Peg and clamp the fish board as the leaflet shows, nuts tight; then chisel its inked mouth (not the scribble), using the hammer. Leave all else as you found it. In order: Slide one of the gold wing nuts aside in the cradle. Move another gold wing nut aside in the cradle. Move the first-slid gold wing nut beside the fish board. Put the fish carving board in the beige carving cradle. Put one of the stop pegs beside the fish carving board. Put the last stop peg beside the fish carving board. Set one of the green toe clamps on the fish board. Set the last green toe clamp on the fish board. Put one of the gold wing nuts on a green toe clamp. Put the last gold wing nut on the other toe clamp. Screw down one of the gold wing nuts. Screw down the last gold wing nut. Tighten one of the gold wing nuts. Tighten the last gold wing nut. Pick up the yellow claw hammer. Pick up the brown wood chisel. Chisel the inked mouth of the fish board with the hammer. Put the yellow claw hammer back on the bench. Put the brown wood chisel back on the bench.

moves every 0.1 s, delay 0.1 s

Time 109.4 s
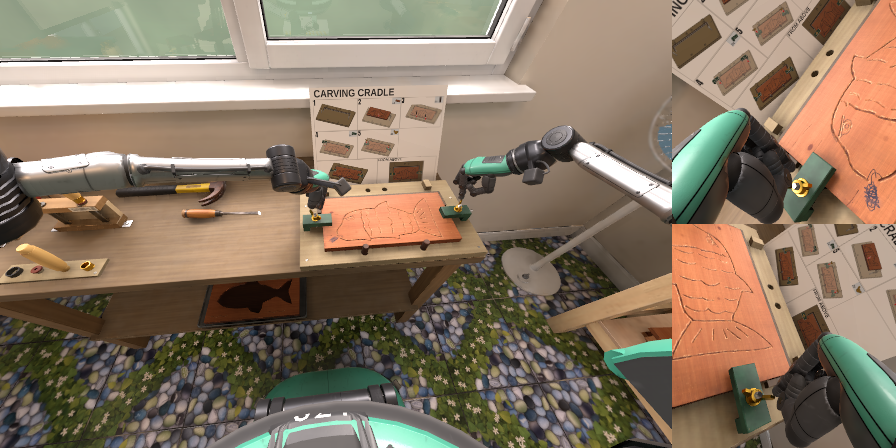C552 R590611360500600500422500562000t521544580i517547624m506544574r490540566l478539560e619553265 L490612349500600500468500405000t521456580i517452624m507457574r490460566l478461560e412537284 E494544

L500496500
Ri500501500
hold
hold
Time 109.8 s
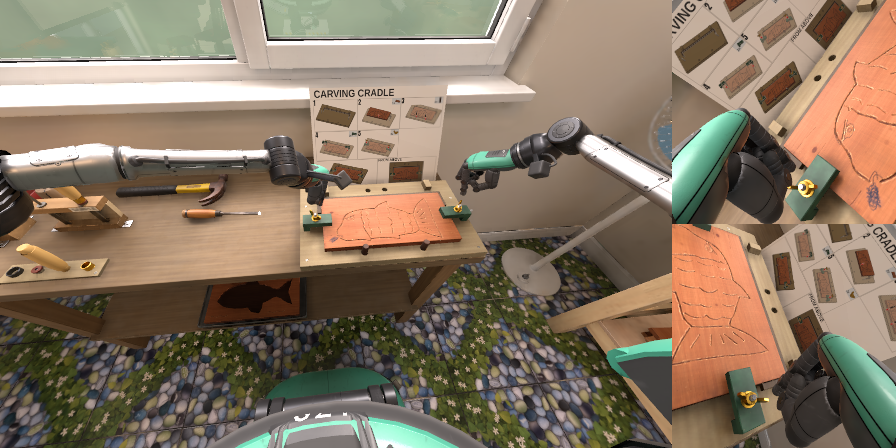C552 R590608360500600500422500562000t521544580i517548625m506544574r490540566l478539560e619552265 L490609349500600500468500405000t521456580i517452624m507457574r490460566l478461560e412536283 E494544

hold
hold
R499500501
R498500502
hold
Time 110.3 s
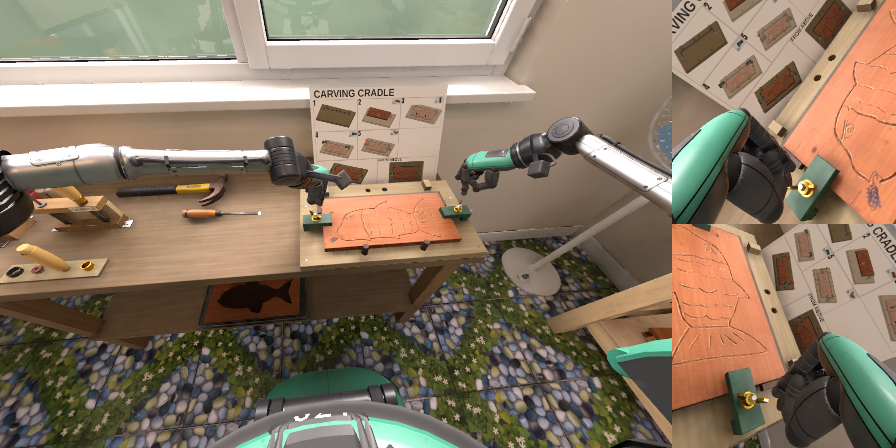C552 R589608360500600500422500562000t521544580i518546624m506544574r490540566l478539560e619552265 L490609349500600500468500405000t521456580i517452624m507457574r490460566l478461560e412536283 E494544

hold
hold
L500508500
L499516501
L499521501
